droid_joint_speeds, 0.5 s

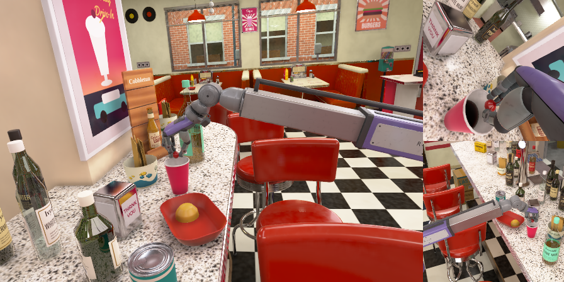R joints 37 104 304 3 -60 -19, 770 -530 1169, 3 -20 -98, 92 -37 10, 16, tips 15 31 122, 21 63 123, 4 61 123, -12 57 120, -28 59 108. Torso joints 669. Camera 980 305 1493, -36 -88 -32, -91 40 -7

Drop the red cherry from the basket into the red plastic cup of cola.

[0.01, -0.01, -0.001, 0.02, 0.02, -0.01, 0.99, 0.000, 0.000, 0.000, 0.000, 0.000, 0.000, 0.000, 0.000, 0.000, 0.000, 0.000, 0.000, 0.000, 0.000, 0.000, 0.000]
